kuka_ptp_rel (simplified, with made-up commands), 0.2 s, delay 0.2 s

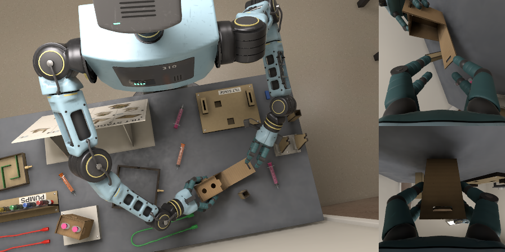R joints 65 -1 -128 42 1 52 -33, 416 112 856, -33 79 -52, -93 -38 0, 57, tips 19 -36 131, 19 37 131, -19 37 131, -19 -36 131. L joints -50 22 20 123 75 -43 -62, 332 287 895, 65 -44 -62, -52 34 -78, 40, tips 18 28 131, 19 -28 131, -19 -28 131, -19 29 131. Torso joints 814. Base. Camera 446 44 2101, -21 3 -98, 13 99 0

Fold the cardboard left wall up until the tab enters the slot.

R: PTP_REL {A1 3.15, A2 0.28, A3 -1.31, A4 5.66, A5 -2.45, A6 -5.64, A7 4.45}
R: GRIP(42.4)
L: PTP_REL {A1 2.13, A2 -1.16, A3 -2.44, A4 0.95, A5 -3.89, A6 0.91, A7 3.10}
L: GRIP(40.4)
